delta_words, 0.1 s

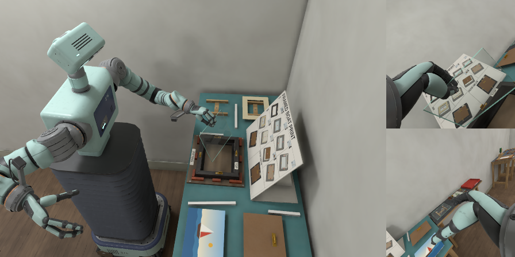R -306 585 326, 83 44 33, 34 7 -94, 81, tips 13 -10 103, 18 89 104, 3 90 105. L 46 834 866, 61 71 -35, -61 71 35, 0, tips 13 -33 103, 18 -44 105, 4 -44 104. Base. Camera 1017, -3 70 71, 100 4 0

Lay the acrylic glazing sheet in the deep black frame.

R right 0 L left 1 near 12 cw 1 open 1t501490496i499508497m500505497 B500500500
